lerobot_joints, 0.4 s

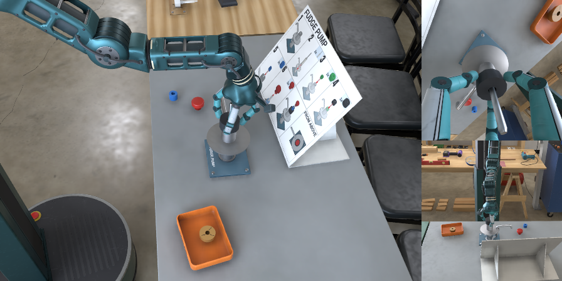R joints 21 43 50 8 -67 162, 586 -189 960, -22 1 -97, -97 8 22, 55, tips 0 -38 152, 29 17 152, -31 18 153. Torso joints 811. Base. Camera 231 -889 1817, 25 59 -77, 93 -37 2
{"j1.pos": 20.9, "j2.pos": 43.3, "j3.pos": 50.0, "j4.pos": 7.9, "j5.pos": -67.3, "j6.pos": 162.1, "grip.pos": 37, "thumb_x.pos": 0.0, "thumb_y.pos": -37.7, "thumb_z.pos": 152.2, "index_x.pos": 29.3, "index_y.pos": 16.9, "index_z.pos": 152.3, "middle_x.pos": -30.6, "middle_y.pos": 17.7, "middle_z.pos": 152.6, "t1.pos": 810.8, "forward.pos": 0.0, "left.pos": 0.0, "turn_left.pos": 0.0}

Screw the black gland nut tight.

{"j1.pos": 21.7, "j2.pos": 44.9, "j3.pos": 46.9, "j4.pos": 20.6, "j5.pos": -74.6, "j6.pos": 128.5, "grip.pos": 45, "thumb_x.pos": 0.0, "thumb_y.pos": -43.1, "thumb_z.pos": 152.2, "index_x.pos": 35.5, "index_y.pos": 21.0, "index_z.pos": 152.3, "middle_x.pos": -35.8, "middle_y.pos": 20.8, "middle_z.pos": 152.6, "t1.pos": 810.7, "forward.pos": 0.0, "left.pos": 0.0, "turn_left.pos": 0.0}
